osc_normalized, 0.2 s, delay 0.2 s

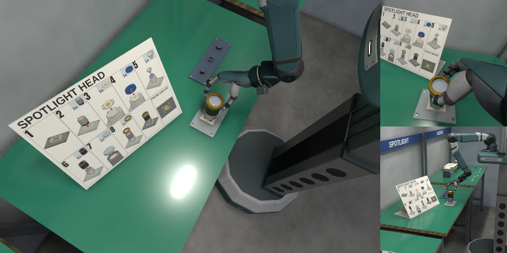R 390 143 132, 16 51 -85, 96 -29 1, 53, tips 14 11 124, 24 80 126, 6 80 125. Camera 345 534 757, 11 -39 -92, -89 -45 8

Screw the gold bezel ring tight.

[0.001, 0.004, 0.000, 0.018, -0.011, -0.011, 0.19, 0.010, 0.002, -0.002, 0.000, 0.000, 0.000, 0.000, 0.000, 0.000]
